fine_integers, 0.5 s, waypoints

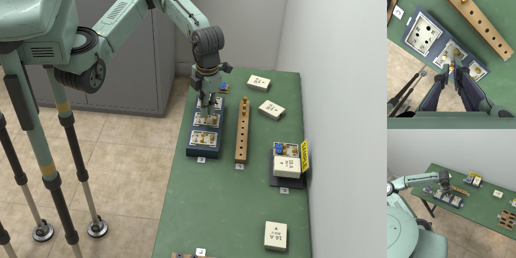R 585 -24 95, 0 0 -100, 50 -87 0, 9. Base. Camera 502 -1036 993, 3 72 -70, 100 -4 1
58545,-2416,9522,-30325,-8094,22,942,0,0,0

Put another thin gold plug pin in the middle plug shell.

58529,-2557,7007,-30333,-8098,14,696,-19,2,0
